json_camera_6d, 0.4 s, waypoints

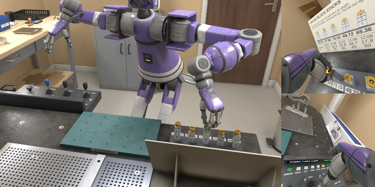R -403 -228 1294, 1 88 48, -73 34 -59, 96, tips 15 -12 123, 21 106 124, 4 106 125, -13 107 122. L 256 114 980, 1 87 49, -46 -43 78, 13, tips 15 -32 125, 24 -60 126, 6 -60 125, -10 -40 61. Camera 695, -1 -87 -48
{"right": {"position": [-0.403, -0.228, 1.294], "rotation": [0.681, 0.345, -0.646, -0.733, 0.336, -0.592], "gripper": 0.096, "thumb": [0.015, -0.012, 0.123], "index": [0.021, 0.106, 0.124], "middle": [0.004, 0.106, 0.125], "ring": [-0.013, 0.107, 0.122]}, "left": {"position": [0.256, 0.114, 0.980], "rotation": [-0.888, 0.238, -0.394, -0.460, -0.432, 0.776], "gripper": 0.013, "thumb": [0.015, -0.032, 0.125], "index": [0.024, -0.060, 0.126], "middle": [0.006, -0.060, 0.125], "ring": [-0.010, -0.040, 0.061]}}

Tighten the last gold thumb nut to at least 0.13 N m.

{"right": {"position": [-0.403, -0.228, 1.294], "rotation": [0.680, 0.346, -0.646, -0.733, 0.335, -0.592], "gripper": 0.096, "thumb": [0.015, -0.012, 0.123], "index": [0.021, 0.106, 0.124], "middle": [0.004, 0.106, 0.125], "ring": [-0.013, 0.107, 0.122]}, "left": {"position": [0.255, 0.115, 0.981], "rotation": [-0.954, -0.137, 0.265, 0.298, -0.476, 0.827], "gripper": 0.000, "thumb": [0.016, -0.046, 0.120], "index": [0.022, -0.050, 0.123], "middle": [0.006, -0.055, 0.123], "ring": [-0.010, -0.041, 0.058]}}
